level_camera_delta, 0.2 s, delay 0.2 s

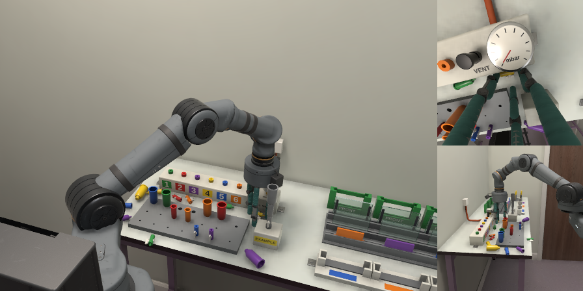R 136 807 971, 0 100 0, 99 0 17, 47. Base. Camera 1641, 1 50 87, 100 -2 0

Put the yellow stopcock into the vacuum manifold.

R500490500500500500487
